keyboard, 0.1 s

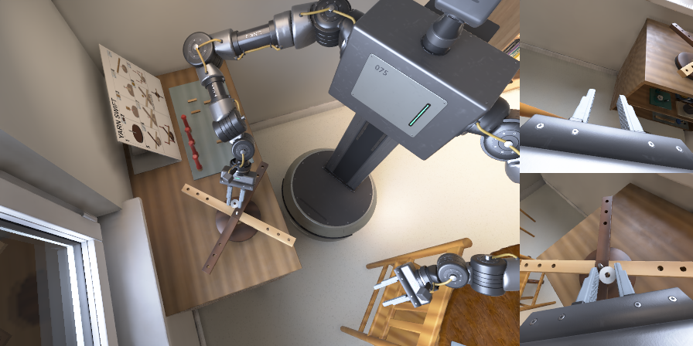R -64 1008 292, -15 74 -65, -97 0 23, 29. L 394 992 1, -68 67 -29, -40 0 92, 41. Base. Camera 1142, 2 93 37, 100 -2 0

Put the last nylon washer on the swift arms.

R> d3 r1 s7 x29
